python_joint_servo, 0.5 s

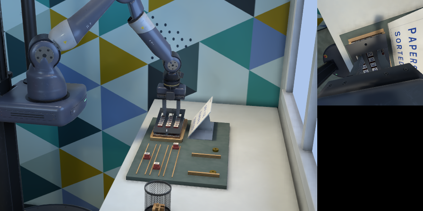R joints -22 57 84 9 36 -76, 504 204 79, 0 11 -99, 100 1 1, 43. Torso joints 531. Base. Camera 736 -1554 785, -15 92 -36, 99 17 2
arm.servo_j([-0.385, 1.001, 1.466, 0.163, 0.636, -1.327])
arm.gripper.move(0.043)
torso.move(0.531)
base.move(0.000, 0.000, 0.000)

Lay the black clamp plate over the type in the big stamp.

arm.servo_j([-0.395, 1.009, 1.456, 0.133, 0.641, -1.285])
arm.gripper.move(0.033)
